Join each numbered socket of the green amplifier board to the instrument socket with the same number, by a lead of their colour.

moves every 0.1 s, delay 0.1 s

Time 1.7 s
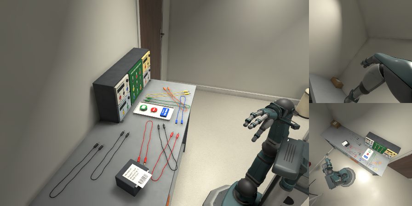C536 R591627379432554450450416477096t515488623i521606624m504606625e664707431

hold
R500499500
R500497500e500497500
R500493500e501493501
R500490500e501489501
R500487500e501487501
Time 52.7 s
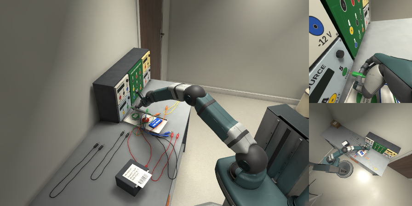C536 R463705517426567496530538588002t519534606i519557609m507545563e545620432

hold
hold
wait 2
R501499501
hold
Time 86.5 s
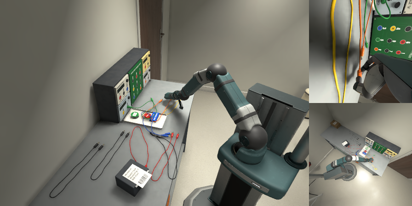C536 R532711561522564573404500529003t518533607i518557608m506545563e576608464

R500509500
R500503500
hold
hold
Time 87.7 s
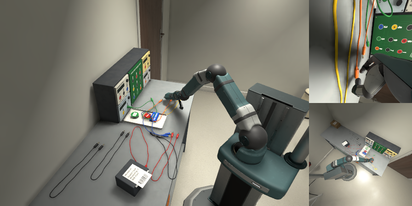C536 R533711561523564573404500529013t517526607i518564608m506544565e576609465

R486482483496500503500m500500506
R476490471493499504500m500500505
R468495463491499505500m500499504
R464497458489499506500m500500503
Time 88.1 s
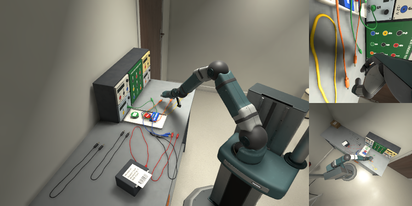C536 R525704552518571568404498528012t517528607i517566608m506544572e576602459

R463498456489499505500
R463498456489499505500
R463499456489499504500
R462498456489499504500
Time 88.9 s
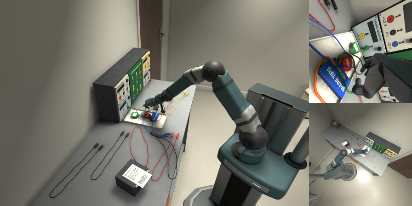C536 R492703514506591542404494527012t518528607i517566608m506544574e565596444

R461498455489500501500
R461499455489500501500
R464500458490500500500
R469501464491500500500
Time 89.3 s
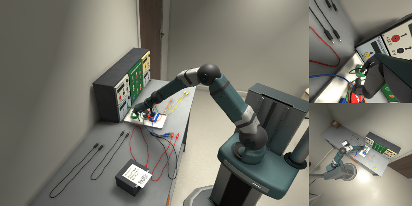C536 R476703494505596527404497527012t518528607i517565608m506544574e559596438

R477508474494501500500
R486516485496501500500
R494520494
R499520500
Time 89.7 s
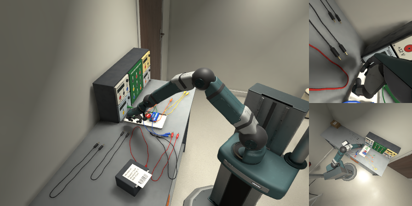C536 R467708485506598518404500528012t517528607i517565608m506544574e553600435

R500518502
R500515502
R500508501
hold
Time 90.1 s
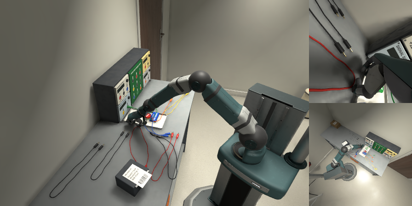C536 R467715486506598518404500529012t517528607i517565608m506544574e550605437

R501500500
hold
hold
R503500506500501500500
R505500511500502500500
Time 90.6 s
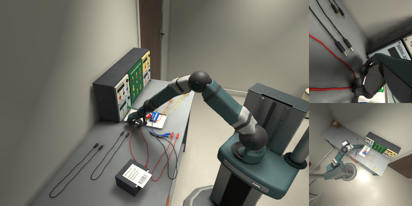C536 R467715486506598518404500529012t517528607i517565608m506544574e550605437

R507500512501501500500
R508500512502500500500
R509500512502500500500
R510500512502500499500
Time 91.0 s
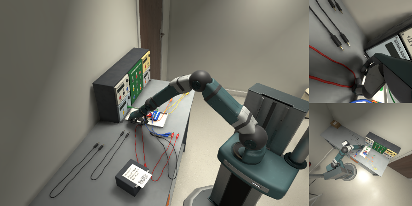C536 R470715490506598520405500530011t518528606i517565608m506544574e551605439

R510500512502500499500t499500500
R509500512502499499500
R509500512503499499500
R509500511503499500500
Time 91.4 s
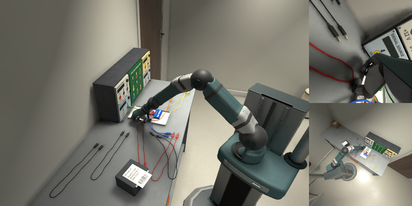C536 R474715496507597523405500530011t518528606i517565608m506544574e553604441

R509500511503500500500
R510500512502500499500
R510500512502500499500
R509499512502500499500
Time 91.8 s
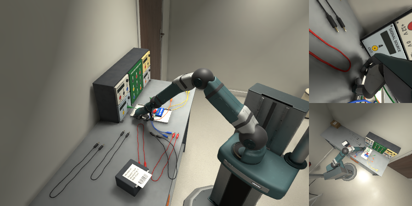C536 R479715501508596527404500529011t517528606i517565608m506544574e555604443

R509499512
R508500510501501500500
R504500506501500500500
Rt499499500
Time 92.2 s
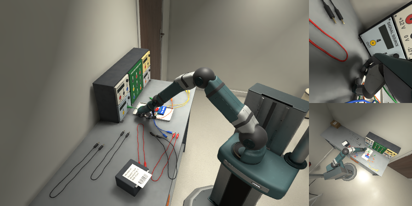C536 R482715506509595529405500530011t517528606i517565608m506544574e556604445

hold
R501500500
hold
hold
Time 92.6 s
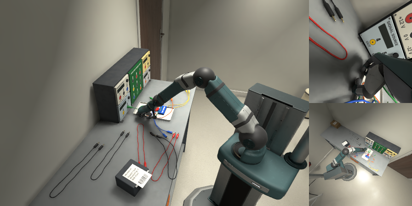C536 R483715506509595530404500530012t517528606i517565608m506544574e556604445

hold
hold
hold
hold
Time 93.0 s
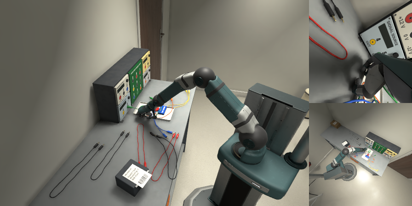C536 R483715506509595530404500530012t517528606i517565608m506544574e556604445

Rt501500500
hold
hold
hold
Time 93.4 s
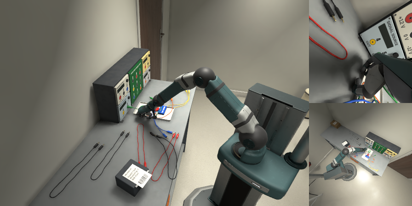C536 R483715506509595530404500530012t518528606i517565608m506544574e556604445

hold
hold
hold
hold
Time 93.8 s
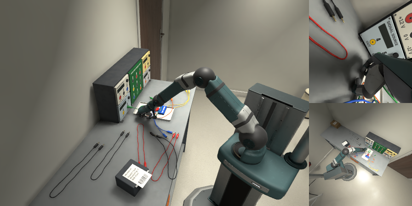C536 R483715506509595530404500529012t518528606i517565608m506544574e556604445

hold
R498494495
R497486490500499500500
R497475489499499500500
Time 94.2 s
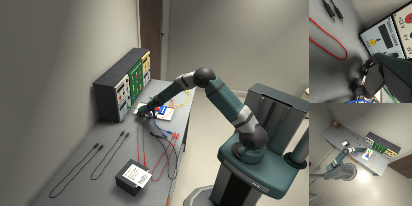C536 R482714506509595529404500529012t518528606i517565608m506544574e557603444

R499467492497502500500
R502466495489510499500
R505471497481519497500
R506477498478525497500
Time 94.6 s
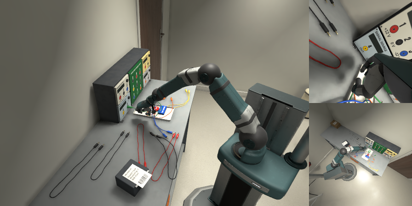C536 R482702502511597522406503535012t518528606i517565608m506544574e560596440

R507483498478527496500
R508486499479528495500
R508487500481528494500
R509488499482529493500
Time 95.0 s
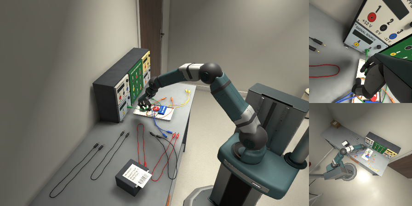C536 R485693499517597483427524564012t518528606i517565608m506544574e561597441

R509488498483529492500
R509488498485529491500
R509488498486529490500
R509490498488527489500
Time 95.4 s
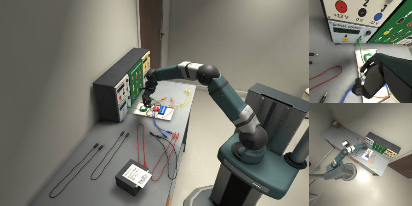C536 R489687497513587453464549580012t518528606i517565608m506544574e560601445

R508491498490524490500
R506493498493519492500
R504495498496513494500
R502498499498506497500
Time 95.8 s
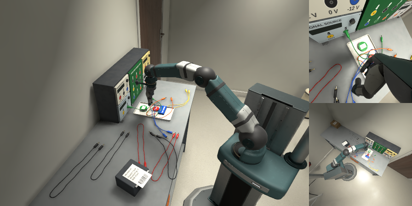C536 R492683496504578437501563578012t518528606i517565608m506544574e558605448

R501499500499501499500
R500500500
hold
hold
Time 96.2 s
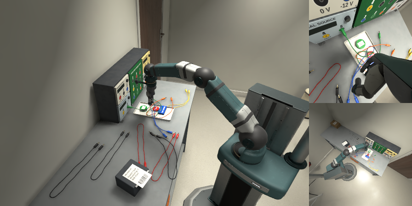C536 R493682496503576435507564576012t518528606i517565608m506544574e557606449

hold
hold
R500500499
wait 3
B500500503
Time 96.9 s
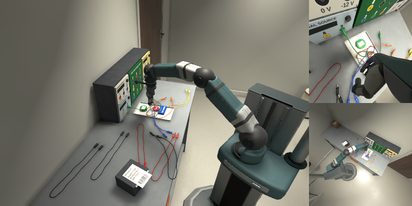C536 R493683495503576435507564576012t518528606i517565608m506544574e557606448

B500500513
B500500528
R499500499 B500500542
R499500498 B500500553
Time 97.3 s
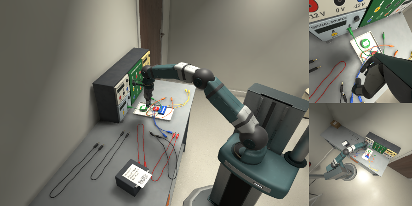C536 R488683488506576436503564576012t518528606i517565608m506544574e556606446

B500500563
B500500569
B500500572
R500500499 B500500572
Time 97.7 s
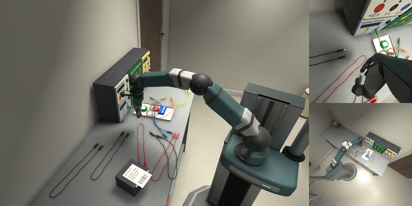C536 R475683460519576438488564576012t518528606i517565608m506544574e551606433

B500500569
B500500563
R500499501 B500500555
B500500544
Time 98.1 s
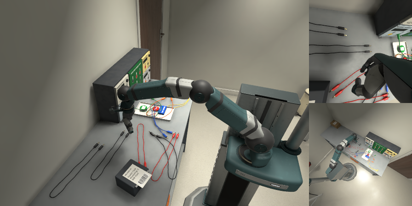C536 R468683430531576443473564571012t518528606i517565608m506544574e548606418

R500500501 B500500530
B500500516
R500500502 B497500504
B487500499
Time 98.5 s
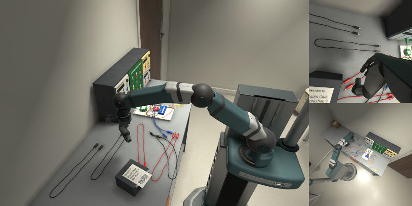C536 R467683418536576446467564569012t518528606i517565608m506544574e547606411

B473500499
B460500499
B450500499
B444500499
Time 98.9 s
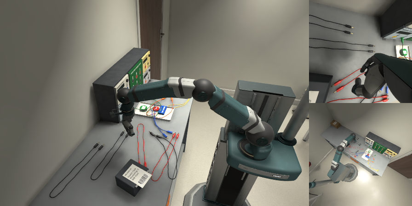C536 R471683431535576446467564569012t518528606i517565608m506544574e550606421

B440500500
B441500500
B445500500
B453500500
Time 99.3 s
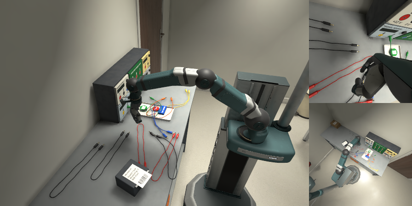C536 R479683456535576446467564569012t518528606i517565608m506544574e558606446

B464500500
B478500500
B491500500
hold
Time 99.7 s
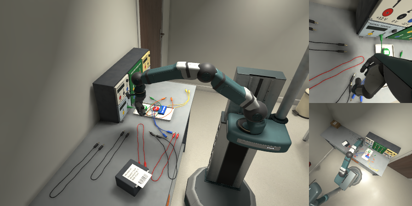C536 R483683470535576446467565569012t518528606i517565608m506544574e563606461

hold
hold
hold
hold
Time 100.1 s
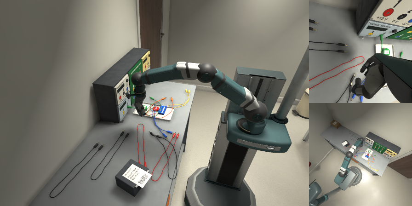C536 R483683469535576446467564569012t518528606i517565608m506544574e563606462

hold
R503502500500504497500
R507505500500510494500
R511509500500516491500
R516512500501521488500
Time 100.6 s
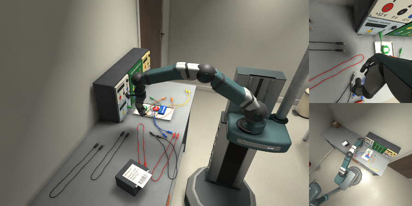C536 R484684469535575443475566571012t518528606i517565608m506544574e562607462

R519514500503524485500
R520515500504526483500
R520516499506527482500
R520515498508526482500
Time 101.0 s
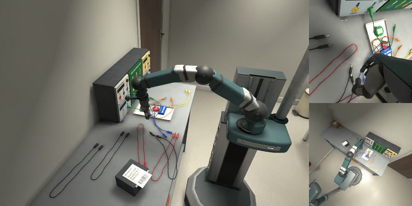C536 R492689469528570434516564575012t518528606i517565608m506544574e560610463

R521515498509525481500
R521515498511524480500
R520515497512523480500
R519514497514521480500
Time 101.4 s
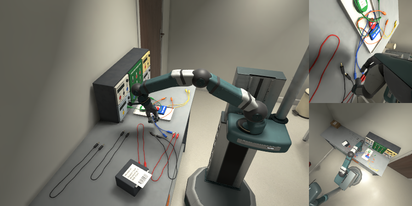C536 R501696468522572434560543567012t518528606i517565608m506544574e557616464

R518513497514519482500
R516512497513515484500
R512509498510511487500
R508506498507507491500
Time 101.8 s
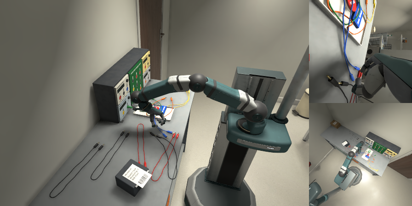C536 R509702468525578443585510551012t518528606i517565608m506544574e554622463

R504503499504503496500
R501501500501501499500
R500500500
hold
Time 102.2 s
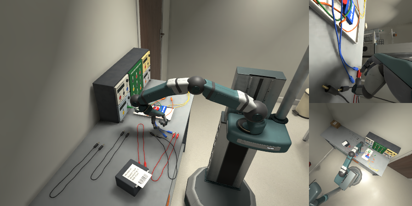C536 R511704467527580447589500546012t518528606i517565608m506544574e553625463

R500501500
R500509501
R499517501501501501500
R499521501
